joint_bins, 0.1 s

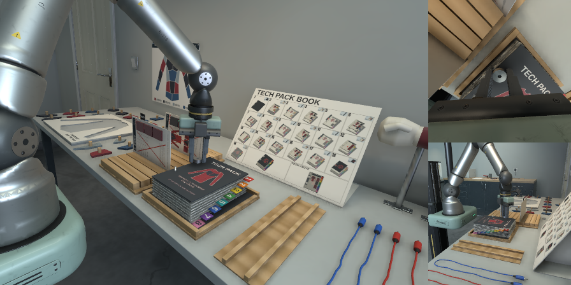R joints -38 26 -54 122 30 46 96, 451 -50 84, 0 0 -100, 77 -64 0, 25. Torso joints 503. Camera 12 -493 349, 71 62 -33, 68 -73 8

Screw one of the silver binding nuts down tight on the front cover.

123 132 121 128 135 131 140 81 128
